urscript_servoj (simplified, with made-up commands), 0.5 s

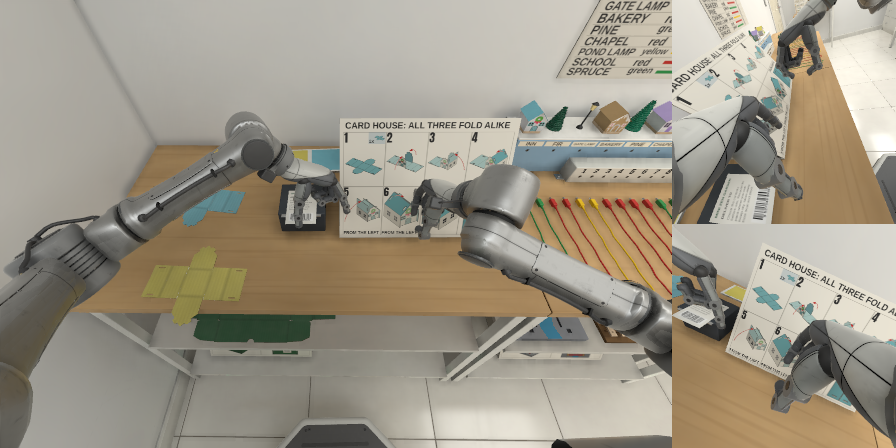R joints 24 50 -40 135 27 -80 72, 542 -180 954, 0 26 -97, 100 -1 0, 17, tips 16 27 122, 17 74 124, 7 47 80, -11 44 71. L joints 47 35 -44 106 78 -71 1, 572 18 943, -28 -11 -95, -38 93 0, 66, tips 9 5 134, 16 -107 135, 7 -47 80, -11 -44 71. Torso joints 775. Base. Head -1 51. Camera 131 -2 1467, 62 -1 -78, -2 -100 0
right: servoj([0.4184, 0.8692, -0.6981, 2.3545, 0.4721, -1.3980, 1.2534])
right: rq_move(212)
right: set_thumb([0.016, 0.027, 0.122])
right: set_index([0.017, 0.074, 0.124])
right: set_middle([0.007, 0.047, 0.080])
right: set_ring([-0.011, 0.044, 0.071])
left: servoj([0.8131, 0.6028, -0.7715, 1.8445, 1.3617, -1.2438, 0.0173])
left: rq_move(92)
left: set_thumb([0.009, 0.005, 0.134])
left: set_index([0.016, -0.107, 0.135])
left: set_middle([0.007, -0.047, 0.080])
left: set_ring([-0.011, -0.044, 0.071])
set_torso([0.775])
set_base([0.000, 0.000, 0.0000])
set_head([-0.0193, 0.8945])

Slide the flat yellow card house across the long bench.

right: servoj([0.4165, 0.8702, -0.6970, 2.3554, 0.4712, -1.3962, 1.2534])
right: set_middle([0.007, 0.046, 0.080])
left: servoj([0.8139, 0.6023, -0.7725, 1.8450, 1.3603, -1.2445, 0.0188])
left: set_thumb([0.009, 0.006, 0.134])
left: set_index([0.016, -0.108, 0.136])
set_base([-0.008, -0.002, 0.2831])
